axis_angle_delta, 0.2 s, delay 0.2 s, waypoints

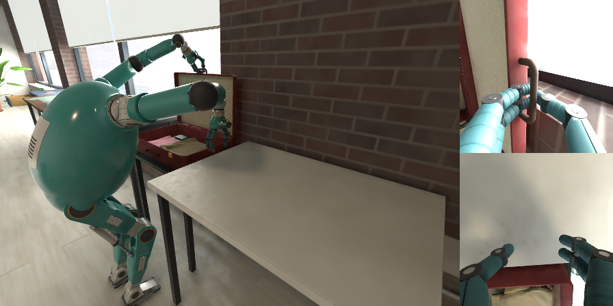R 411 -349 178, 0 0 -100, -100 -1 0, 69, tips 0 -44 146, 12 43 146, -12 42 146. L 711 111 503, 75 3 -66, 66 3 75, 0, tips 0 2 143, 12 -9 144, -12 -9 144. Base. Camera -260 -1086 552, 66 65 -38, 70 -71 0

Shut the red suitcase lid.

right position: 0.0 0.0 0.1; rotation: 0.98 0.18 0.01 0.5; gripper: 7.0; thumb: 0.0 -0.1 0.0; index: 0.0 0.0 0.0; middle: 0.0 0.0 0.0
left position: -2.8 0.0 0.0; rotation: 0.62 0.41 -0.67 0.3; thumb: 0.0 -0.7 -0.2; index: 0.0 0.3 -0.1; middle: 0.0 0.3 -0.1
base: 0.0 0.0 0.0
